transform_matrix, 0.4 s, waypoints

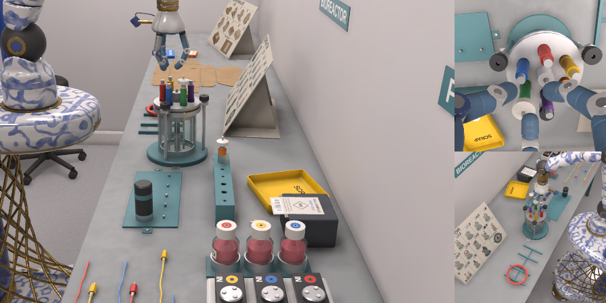R 421 112 290, 1 0 -100, 45 89 0, 29, tips 0 -23 147, 20 11 147, -20 11 146. Base. Camera 702 -1297 668, -7 91 -41, 100 9 3
matrix: -0.892 0.452 0.006 0.421 0.452 0.892 -0.005 0.112 -0.007 -0.002 -1.000 0.290; gripper: 0.029; thumb: 0.000 -0.023 0.147; index: 0.020 0.011 0.147; middle: -0.020 0.011 0.146
base: 0.000 0.000 0.000

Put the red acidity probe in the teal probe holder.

matrix: -0.887 0.462 -0.001 0.398 0.462 0.887 -0.008 0.133 -0.003 -0.007 -1.000 0.234; gripper: 0.030
